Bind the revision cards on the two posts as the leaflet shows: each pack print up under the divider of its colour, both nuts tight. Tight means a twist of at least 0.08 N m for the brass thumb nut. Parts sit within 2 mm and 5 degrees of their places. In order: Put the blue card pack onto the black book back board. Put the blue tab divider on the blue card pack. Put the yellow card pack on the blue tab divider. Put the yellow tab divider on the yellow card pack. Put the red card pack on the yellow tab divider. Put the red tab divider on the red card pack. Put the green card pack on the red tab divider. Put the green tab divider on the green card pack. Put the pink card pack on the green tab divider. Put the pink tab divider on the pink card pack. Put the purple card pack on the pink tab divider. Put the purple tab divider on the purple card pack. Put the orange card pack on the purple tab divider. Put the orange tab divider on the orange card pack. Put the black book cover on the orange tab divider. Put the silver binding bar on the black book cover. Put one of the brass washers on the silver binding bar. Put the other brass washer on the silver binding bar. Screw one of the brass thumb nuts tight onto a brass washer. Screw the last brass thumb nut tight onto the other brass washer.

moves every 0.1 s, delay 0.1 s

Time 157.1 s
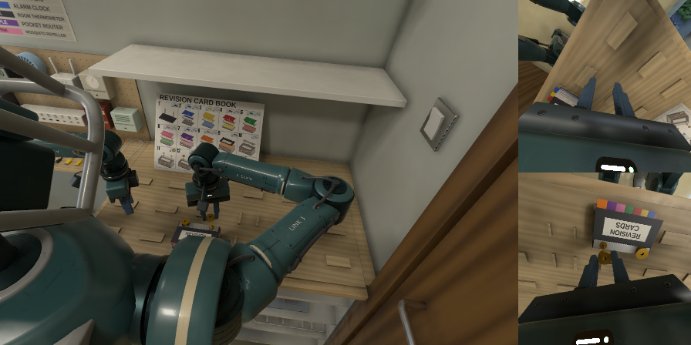C541 R474652368500600500404500473024e544599340 L415650372500600500466500594032e340595365

R501503498
R501507495
R502508494
R502507495
R501505497
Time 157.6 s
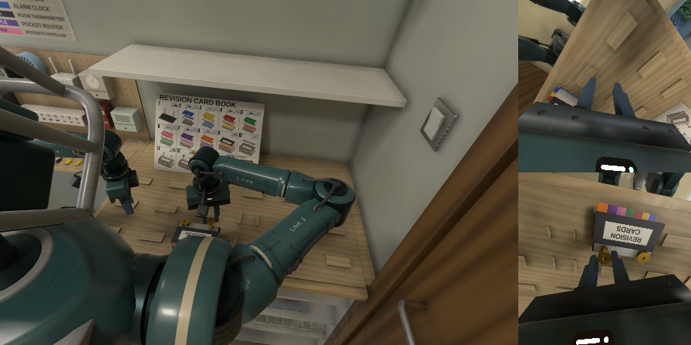C541 R474654366500600500404500473024e545600339 L415650372500600500466500594032e340595365

R500504499
R500505500
R500507500
R500505500
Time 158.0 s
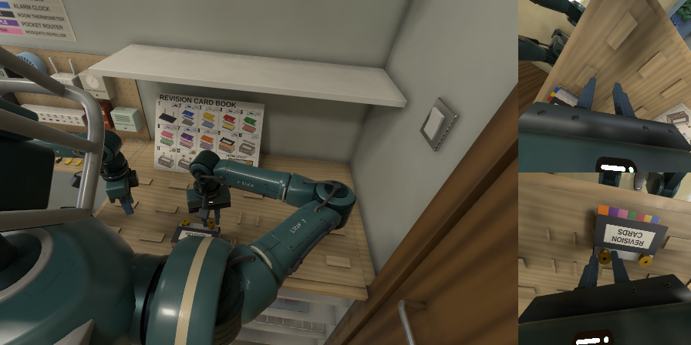C541 R474656366500600500404500473024e545601339 L415650372500600500466500594032e340595365

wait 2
R500502500
R500503499
hold
R500503499500503500500
